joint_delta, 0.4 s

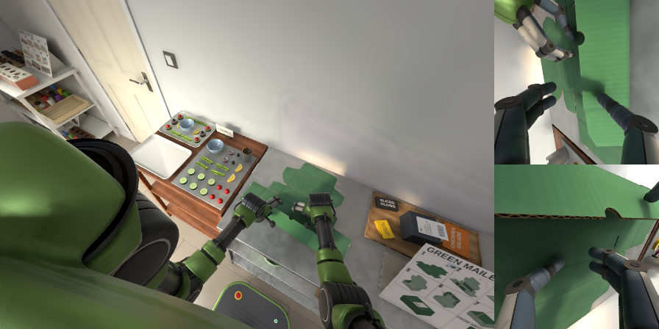R joints -22 18 62 -15 -74 -63, 573 11 892, 18 49 -85, -10 87 48, 36, tips 0 -27 145, 12 26 146, -12 26 146. L joints -9 -10 98 3 -77 -15, 508 122 938, 72 -31 -62, -57 24 -78, 60, tips 0 40 146, 12 -38 146, -12 -38 146. Torso joints 816. Base. Head 29 53. Camera 94 36 1814, 52 29 -80, 49 -87 0

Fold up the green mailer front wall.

R501502472513514500519t500481503i500500500m500500500 L526480530519491413501t500501499i500500500m500500500 T499 B500500500
